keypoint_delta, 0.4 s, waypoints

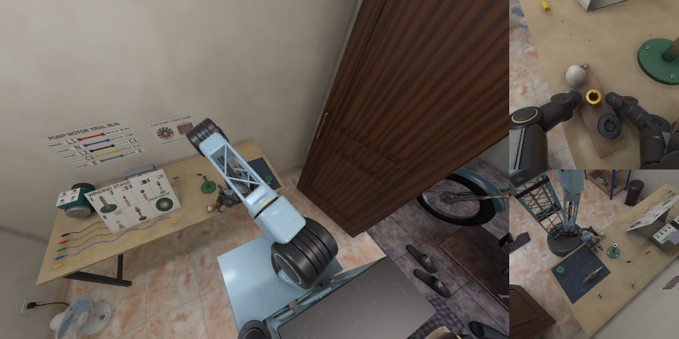R -252 1056 544, -74 66 6, 8 0 100, 32, tips 0 -29 175, 30 125 157, 0 26 178, -30 125 157. Base. Camera 1092, 0 78 62, 100 0 0

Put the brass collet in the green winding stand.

R500500500501500508500500493t500504500i500500500m500495500r500500500 B500500500
